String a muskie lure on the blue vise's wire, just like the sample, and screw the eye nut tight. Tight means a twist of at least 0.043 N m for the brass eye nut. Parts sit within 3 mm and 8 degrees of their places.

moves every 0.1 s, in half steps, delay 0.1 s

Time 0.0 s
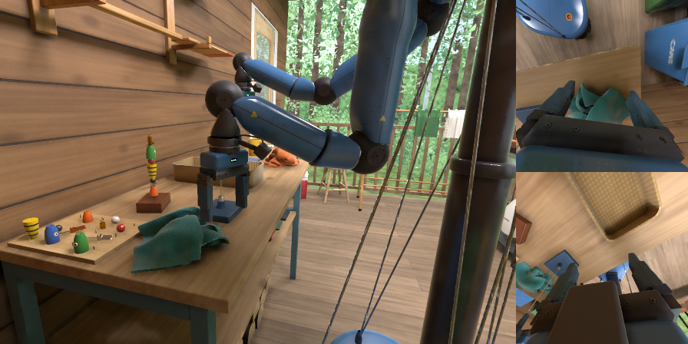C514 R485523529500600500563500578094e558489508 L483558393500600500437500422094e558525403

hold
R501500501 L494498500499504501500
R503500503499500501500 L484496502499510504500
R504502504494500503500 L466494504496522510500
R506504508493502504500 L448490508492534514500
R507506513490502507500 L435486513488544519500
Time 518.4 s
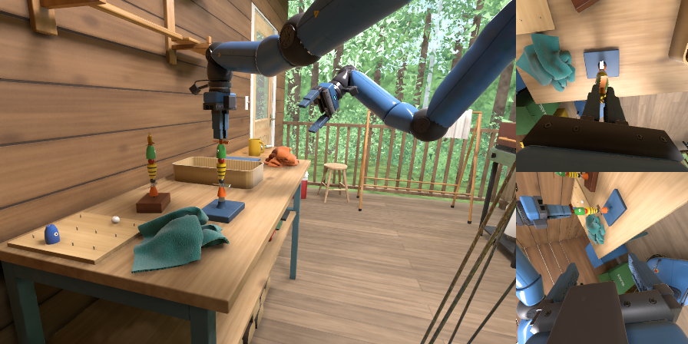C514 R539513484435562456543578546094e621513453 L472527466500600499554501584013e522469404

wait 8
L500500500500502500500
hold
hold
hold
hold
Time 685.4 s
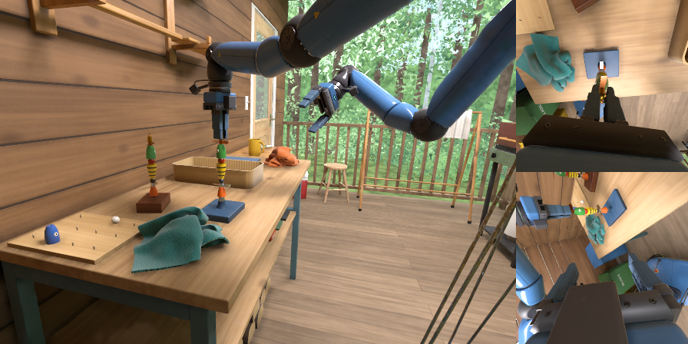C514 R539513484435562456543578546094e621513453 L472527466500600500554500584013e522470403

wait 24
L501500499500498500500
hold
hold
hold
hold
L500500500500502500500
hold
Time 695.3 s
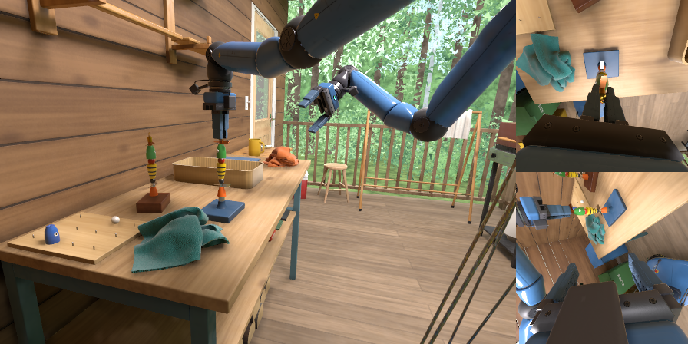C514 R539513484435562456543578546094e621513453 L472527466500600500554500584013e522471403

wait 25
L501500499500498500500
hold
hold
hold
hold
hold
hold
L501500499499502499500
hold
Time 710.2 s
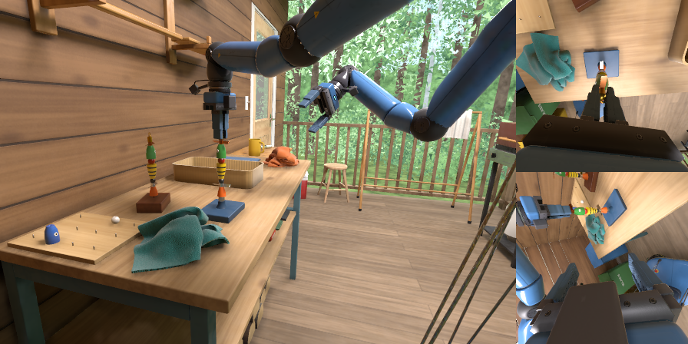C514 R539513484435562456543578546094e621513453 L472527466500600500553500585013e522470403

hold
hold
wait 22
L500500500500498500500
hold
hold
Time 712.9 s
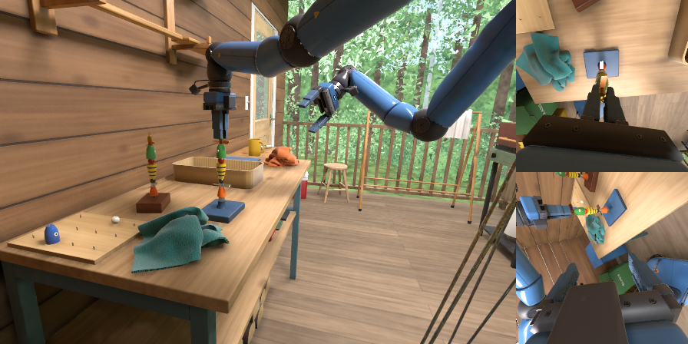C514 R539513484435562456543578546094e621513453 L472527466500600500553500585013e522470403

hold
hold
L501500499500502500500
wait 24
L500500500500498500500
hold
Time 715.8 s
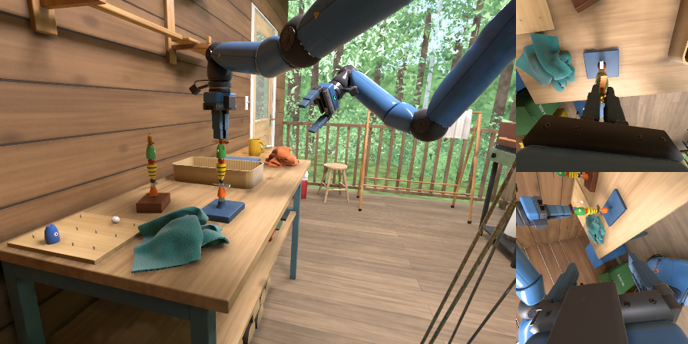C514 R539513484435562456543578546094e621513453 L472527466500600500554500584013e522470403

hold
hold
hold
hold
L501500499500502500500
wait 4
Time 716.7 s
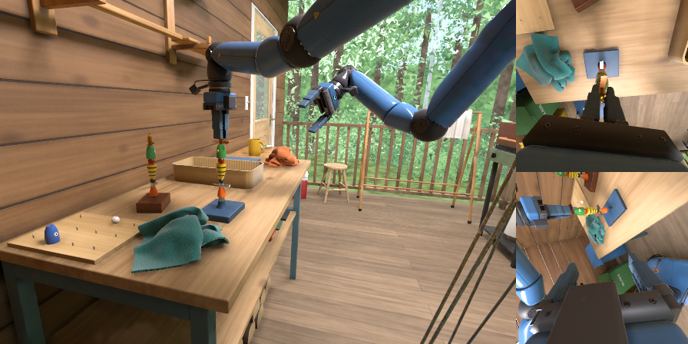C514 R539513484435562456543578546094e621513453 L472527466500600500554500584013e522470403

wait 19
L500500500500498500500
hold
hold
hold
hold
hold
hold
L501500499500502500500
hold
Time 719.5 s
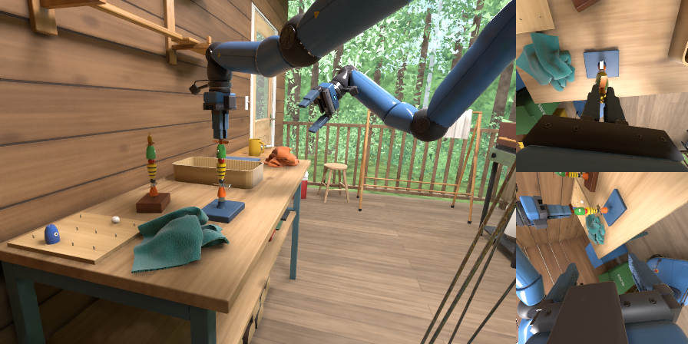C514 R539513484435562456543578546094e621513453 L472527466500600500554500584013e522470403

hold
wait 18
L500500500500498500500
hold
hold
hold
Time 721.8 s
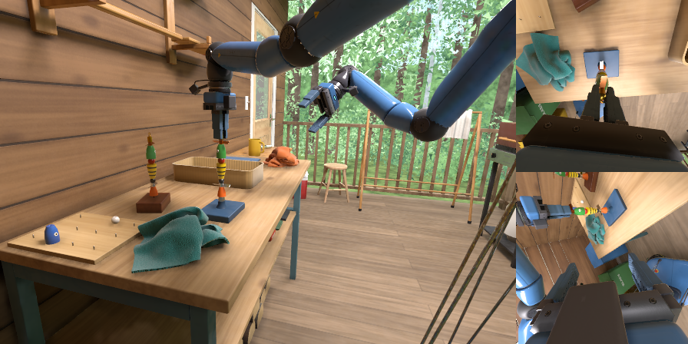C514 R539513484435562456543578546094e621513453 L472527466500600500553500585013e522470403

hold
L501500499500502500500
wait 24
L500500500500498500500
hold
hold
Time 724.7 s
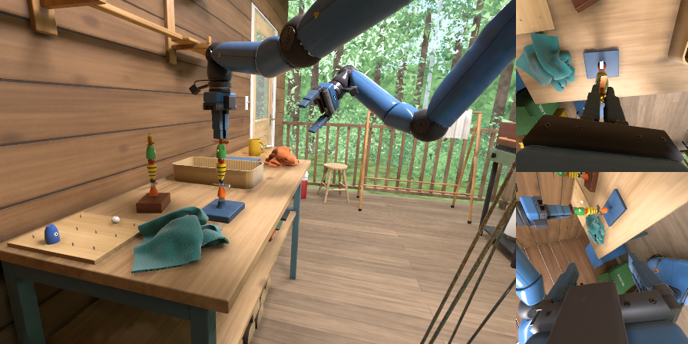C514 R539513484435562456543578546094e621513453 L472527466500600500553500585013e522470403

hold
hold
hold
L501500499500502500500
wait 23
L500500500500498500500
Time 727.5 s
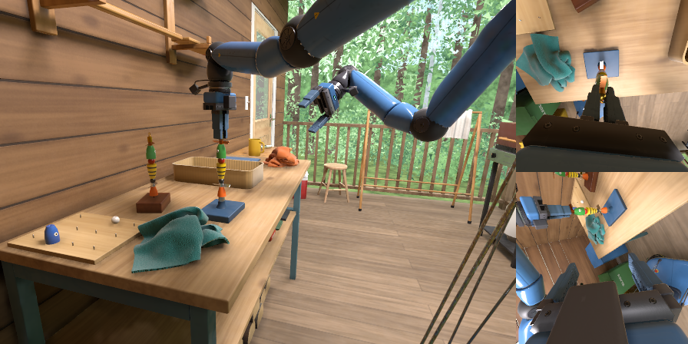C514 R539513484435562456543578546094e621513453 L472527466500600500554500584013e522470403

hold
hold
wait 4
L501500499500502500500
hold
hold
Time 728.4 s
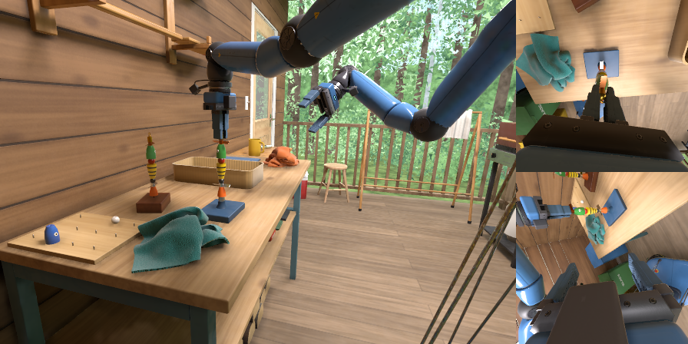C514 R539513484435562456543578546094e621513453 L472527466500600500554500584013e522470403

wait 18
L500500500500498500500
hold
hold
hold
hold
L501500499500502500500
hold
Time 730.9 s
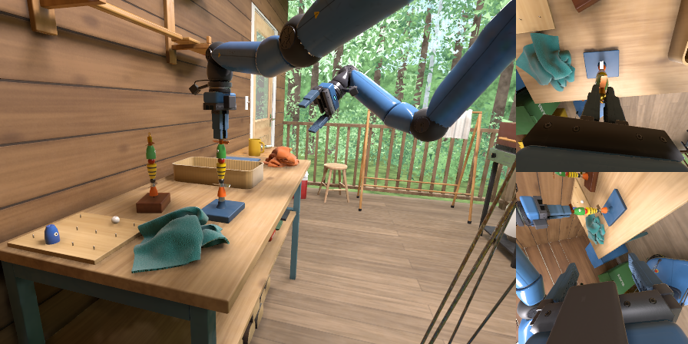C514 R539513484435562456543578546094e621513453 L472527466500600500553500585013e522470403

hold
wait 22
L500500500500498500500
hold
hold
hold
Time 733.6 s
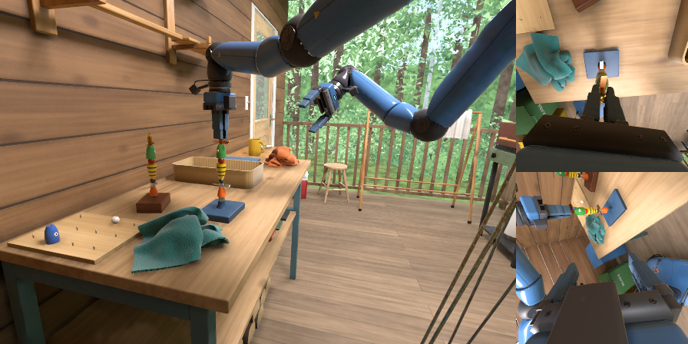C514 R539513484435562456543578546094e621513453 L472527466500600500553500585013e522470403

hold
L501500499500502500500
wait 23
L500500500500498500500
hold
hold
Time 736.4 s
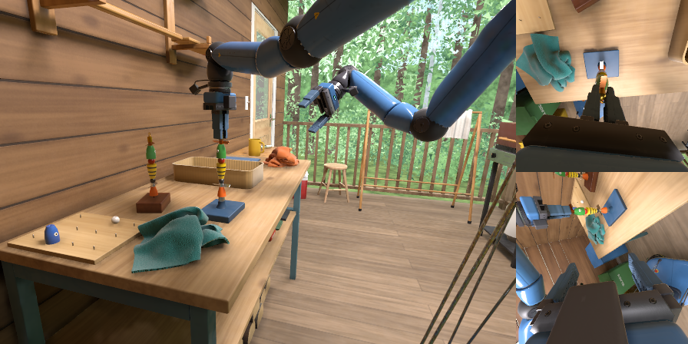C514 R539513484435562456543578546094e621513453 L472527466500600500554500584013e522470403

hold
hold
hold
hold
L500500500500502500500
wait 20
L500500500500498500500
hold
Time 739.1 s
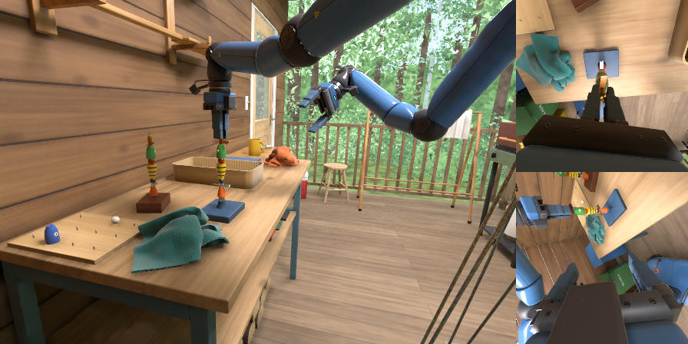C514 R539513484435562456543578546094e621513453 L472527466500600500554500584013e522470403

hold
hold
L500500500500502500500
hold
hold
hold
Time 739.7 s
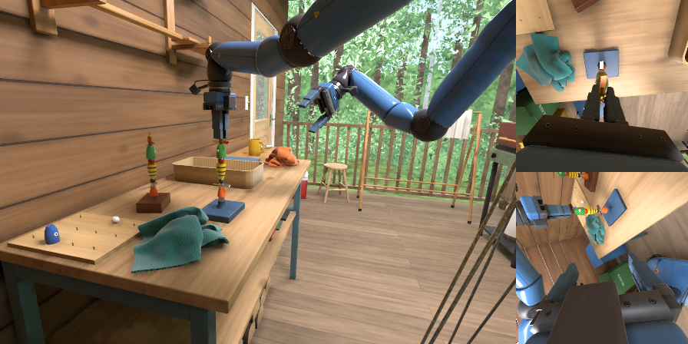C514 R539513484435562456543578546094e621513453 L472527466500600500554500584013e522470403

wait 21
L500500500500498500500
hold
hold
hold
hold
L500500500500502500500
hold
hold
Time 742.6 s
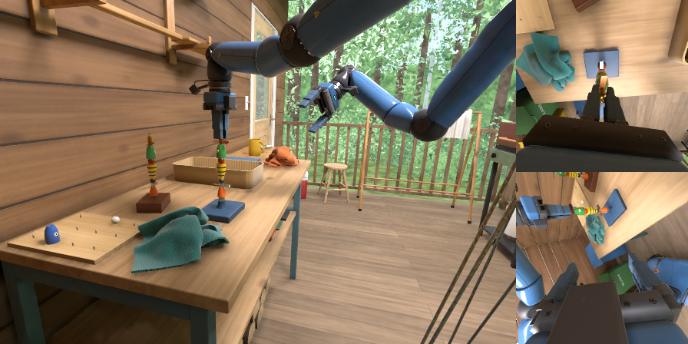C514 R539513484435562456543578546094e621513453 L472527466500600500554500584013e522470403

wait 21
L500500500500498500500
hold
hold
hold
hold
hold
hold
L500500500500502500500
hold
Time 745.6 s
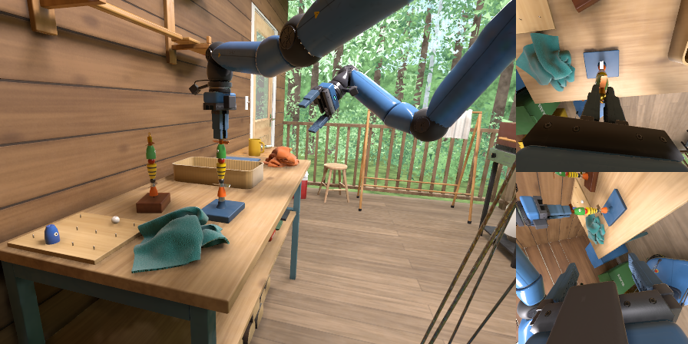C514 R539513484435562456543578546094e621513453 L472527466500600500553500585013e522470403

hold
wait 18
L500500500500498500500
hold
hold
hold
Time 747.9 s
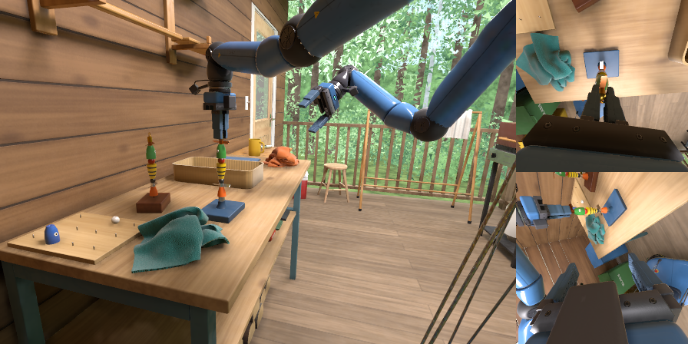C514 R539513484435562456543578546094e621513453 L472527466500600500553500585013e522470403

L500500500500502500500
hold
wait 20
L500500500500498500500
hold
hold
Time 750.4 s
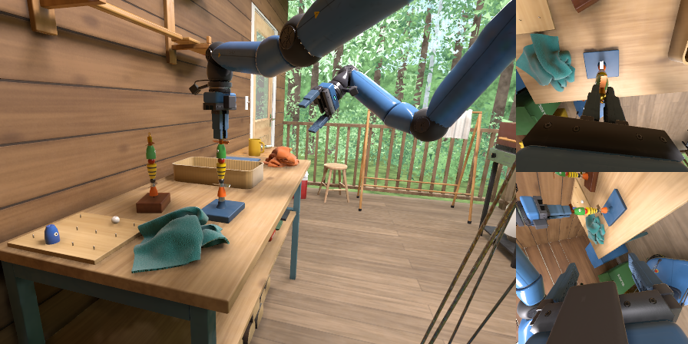C514 R539513484435562456543578546094e621513453 L472527466500600500554500584013e522470403

hold
L500500500500502500500
hold
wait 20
L500500500500498500500
hold
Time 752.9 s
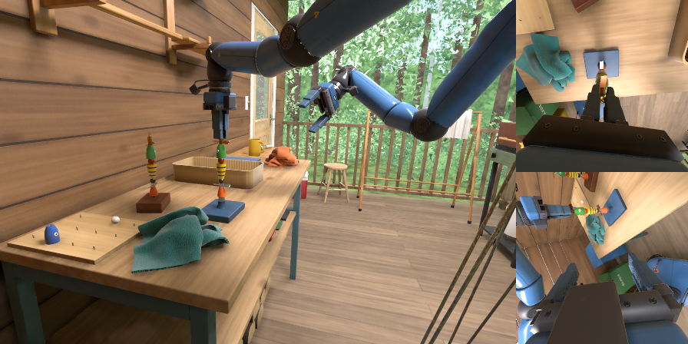C514 R539513484435562456543578546094e621513453 L472527466500600500554500584013e522470403

hold
hold
hold
L500500500500502500500
hold
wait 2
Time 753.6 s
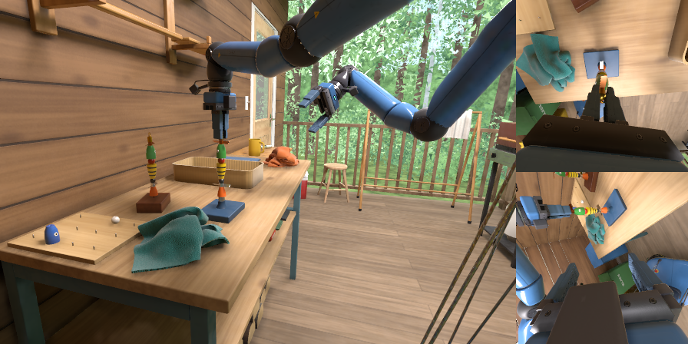C514 R539513484435562456543578546094e621513453 L472527466500600500554500584013e522470403

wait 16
L500500500500498500500
hold
hold
hold
hold
L500500500500502500500
hold
hold
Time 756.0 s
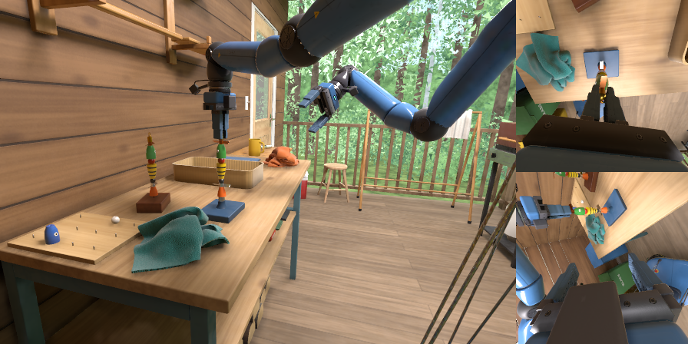C514 R539513484435562456543578546094e621513453 L472527466500600500554500584013e522470403

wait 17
L500500500500498500500
hold
hold
hold
hold
L500500500500502500500
hold
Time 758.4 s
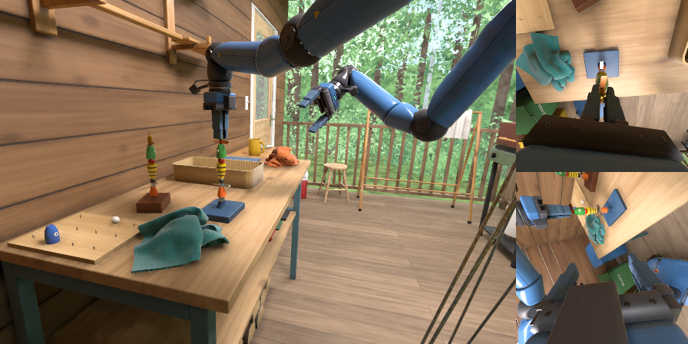C514 R539513484435562456543578546094e621513453 L472527466500600500553500585013e522470403

hold
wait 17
L500500500500498500500
hold
hold
hold
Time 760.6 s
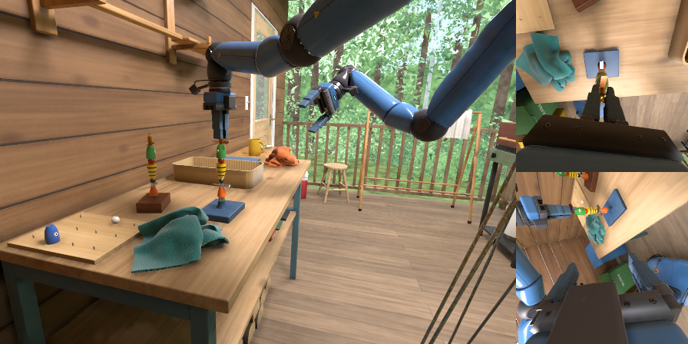C514 R539513484435562456543578546094e621513453 L472527466500600500553500585013e522470403

hold
L500500500500502500500
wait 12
L500500500500498500500
hold
hold
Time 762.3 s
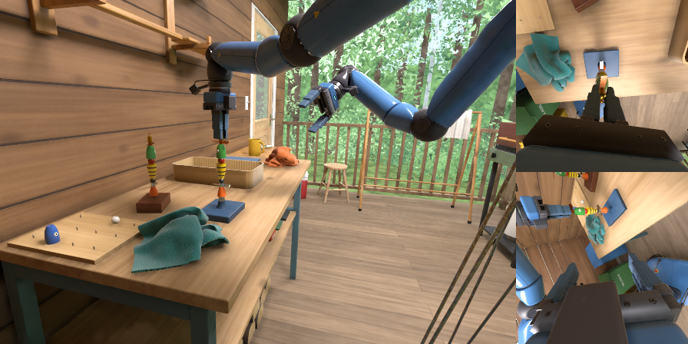C514 R539513484435562456543578546094e621513453 L472527466500600500554500584013e522470403

hold
hold
hold
hold
hold
L500500500500502500500
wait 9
L500500500500498500500
hold
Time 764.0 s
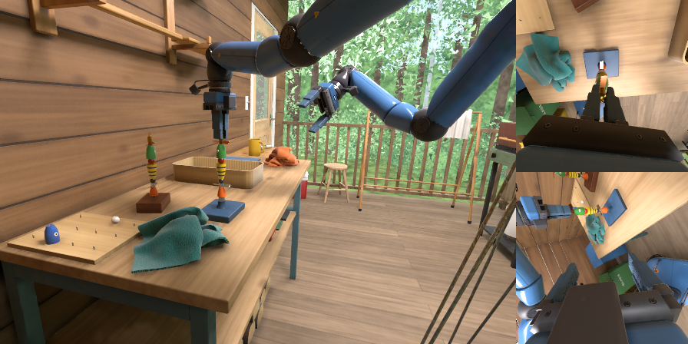C514 R539513484435562456543578546094e621513453 L472527466500600500554500584013e522470403

hold
hold
hold
L500500500500502500500
hold
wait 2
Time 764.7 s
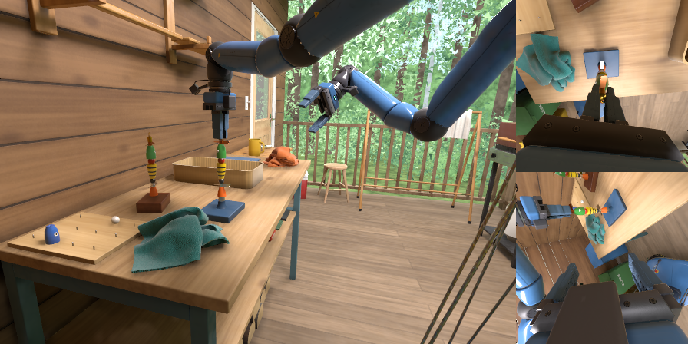C514 R539513484435562456543578546094e621513453 L472527466500600500554500584013e522470403

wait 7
L500500500500498500500
hold
hold
hold
hold
L500500500500502500500
hold
hold
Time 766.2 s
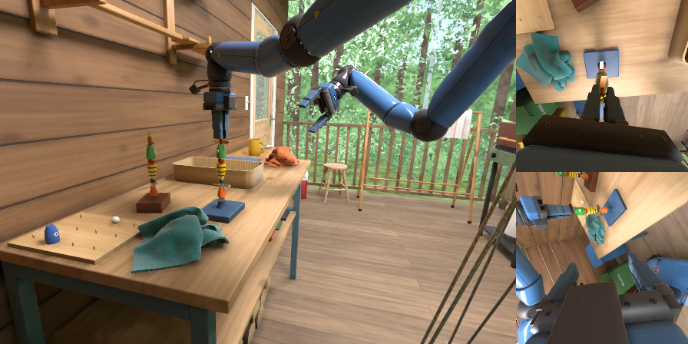C514 R539513484435562456543578546094e621513453 L472527466500600500554500584013e522470403

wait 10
L500500500500498500500
hold
hold
hold
hold
hold
hold
hold
hold
L500500500500502500500
hold
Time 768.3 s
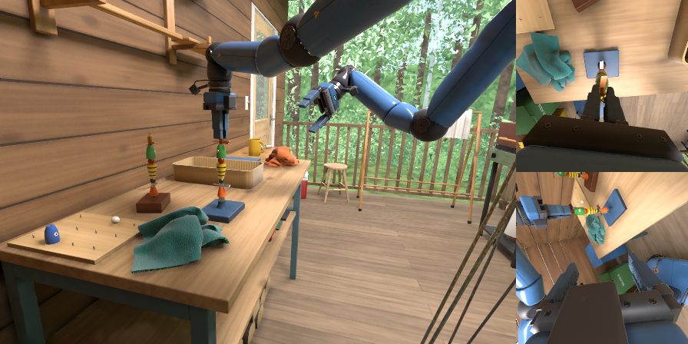C514 R539513484435562456543578546094e621513453 L472527466500600500553500585013e522470403

hold
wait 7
L500500500500498500500
hold
hold
hold
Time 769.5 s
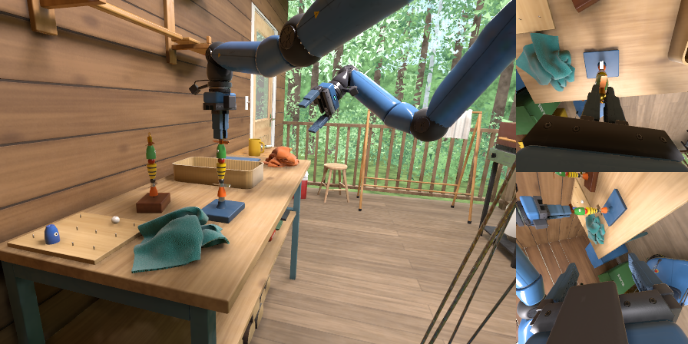C514 R539513484435562456543578546094e621513453 L472527466500600500553500585013e522470403

hold
hold
L500500500500502500500
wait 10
L500500500500498500500
hold
hold
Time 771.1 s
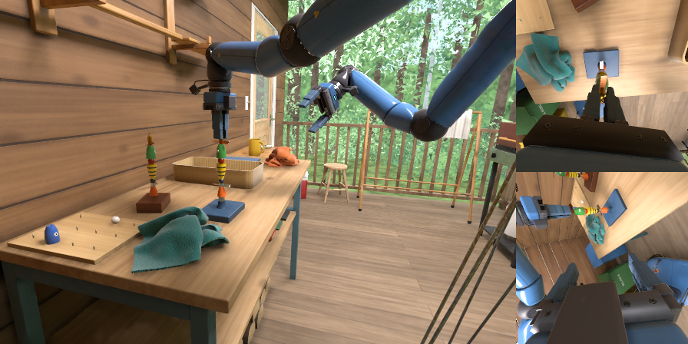C514 R539513484435562456543578546094e621513453 L472527466500600500554500584013e522470403

hold
hold
L500500500500502500500
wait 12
L500500500500498500500
hold
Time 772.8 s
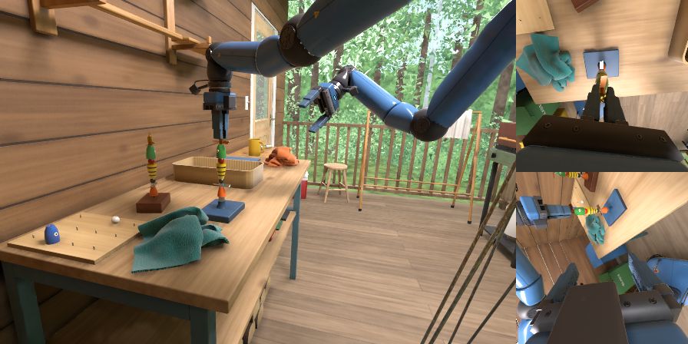C514 R539513484435562456543578546094e621513453 L472527466500600500554500584013e522470403

hold
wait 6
L500500500500502500500
hold
hold
hold
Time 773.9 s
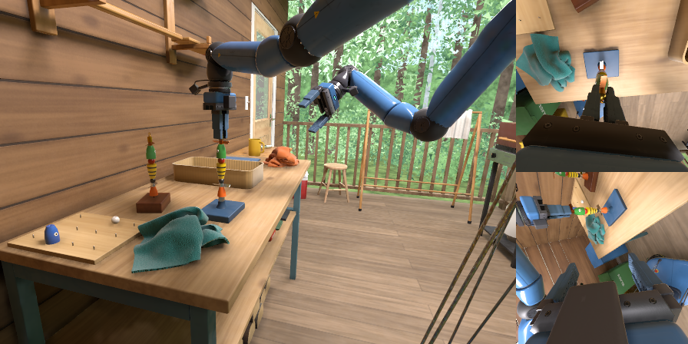C514 R539513484435562456543578546094e621513453 L472527466500600500554500584013e522470403

hold
hold
L500500500500498500500
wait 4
L500500500500502500500
hold
hold
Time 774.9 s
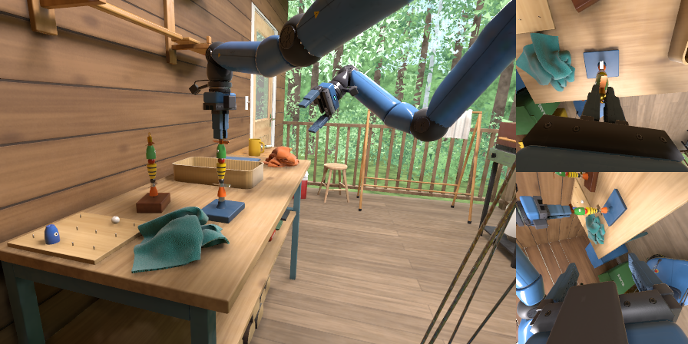C514 R539513484435562456543578546094e621513453 L472527466500600500554500584013e522470403

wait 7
L500500500500498500500
hold
hold
hold
hold
L500500500500502500500
hold
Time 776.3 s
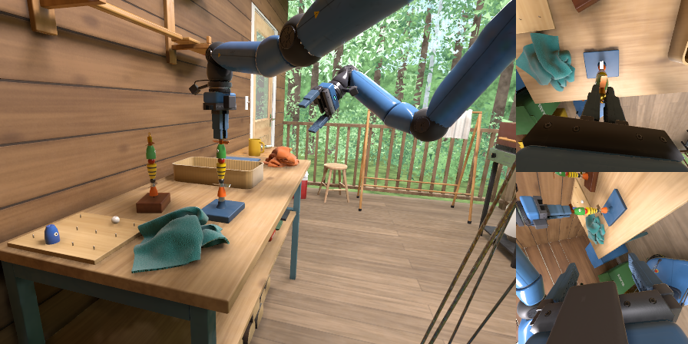C514 R539513484435562456543578546094e621513453 L472527466500600500553500584013e522470403

hold
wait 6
L500500500500498500500
hold
hold
hold
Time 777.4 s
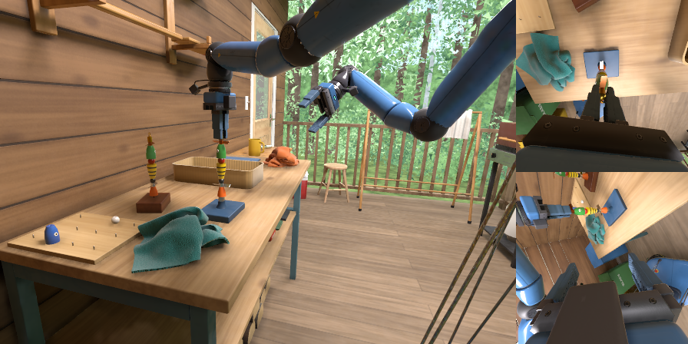C514 R539513484435562456543578546094e621513453 L472527466500600500553500584013e522470403

hold
hold
hold
L500500500500502500500
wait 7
L500500500500498500500
hold
hold
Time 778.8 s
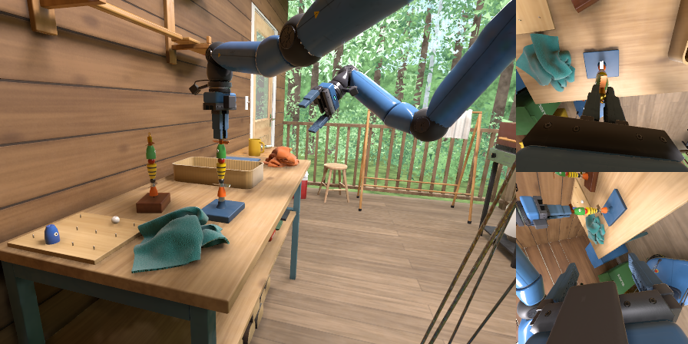C514 R539513484435562456543578546094e621513453 L472527466500600500554500584013e522470403

hold
hold
hold
hold
hold
hold
L500500500500502500500
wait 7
L500500500500498500500
hold
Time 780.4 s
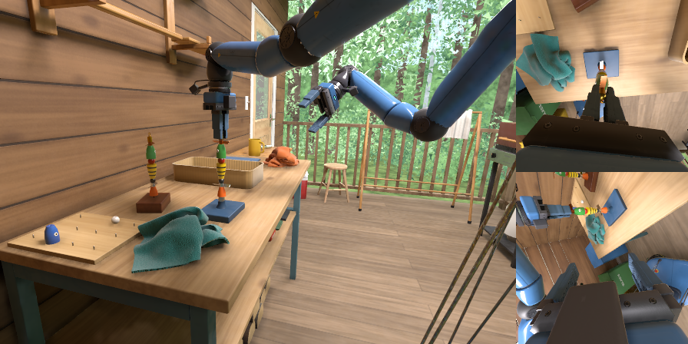C514 R539513484435562456543578546094e621513453 L472527466500600500554500584013e522470403

hold
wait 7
L500500500500502500500
hold
hold
hold
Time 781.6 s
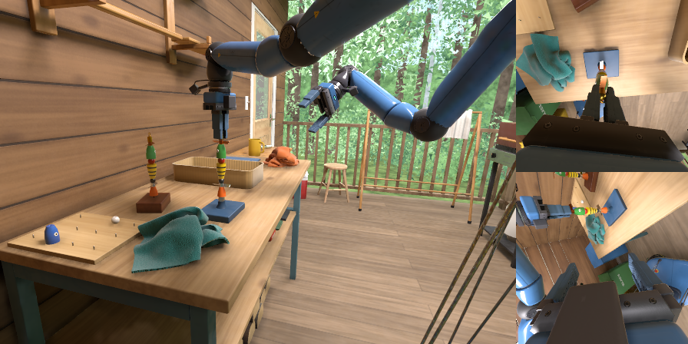C514 R539513484435562456543578546094e621513453 L472527466500600500554500584013e522470403

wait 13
L500500500500498500500
hold
hold
hold
hold
hold
L500500500500502500500
hold
hold
